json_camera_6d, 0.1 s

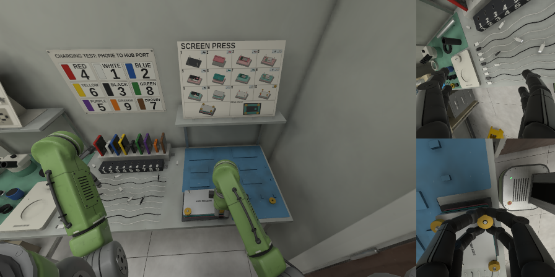R 55 296 643, 0 74 68, -8 67 -73, 0, tips 19 -8 145, 18 7 144, -18 7 144, -18 -9 145. L -489 152 573, -46 49 74, 81 57 13, 126, tips 18 74 147, 18 -74 146, -18 -74 146, -18 74 147. Base. Camera 722, 0 -74 -67
{"right": {"position": [0.055, 0.296, 0.643], "rotation": [0.996, 0.056, -0.063, -0.085, 0.674, -0.734], "gripper": 0.000, "thumb": [0.019, -0.008, 0.145], "index": [0.018, 0.007, 0.144], "middle": [-0.018, 0.007, 0.144], "ring": [-0.018, -0.009, 0.145]}, "left": {"position": [-0.489, 0.152, 0.573], "rotation": [0.355, -0.659, 0.663, 0.814, 0.567, 0.128], "gripper": 0.126, "thumb": [0.018, 0.074, 0.147], "index": [0.018, -0.074, 0.146], "middle": [-0.018, -0.074, 0.146], "ring": [-0.018, 0.074, 0.147]}, "base": [0.000, 0.000, 0.000]}

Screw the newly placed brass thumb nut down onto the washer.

{"right": {"position": [0.055, 0.295, 0.643], "rotation": [0.816, 0.389, -0.428, -0.579, 0.552, -0.601], "gripper": 0.000, "thumb": [0.018, -0.002, 0.141], "index": [0.018, -0.003, 0.139], "middle": [-0.018, -0.003, 0.140], "ring": [-0.018, 0.003, 0.140]}, "left": {"position": [-0.489, 0.152, 0.573], "rotation": [0.355, -0.660, 0.663, 0.814, 0.567, 0.129], "gripper": 0.126, "thumb": [0.018, 0.074, 0.147], "index": [0.018, -0.074, 0.146], "middle": [-0.018, -0.074, 0.147], "ring": [-0.018, 0.074, 0.147]}, "base": [0.000, 0.000, 0.000]}
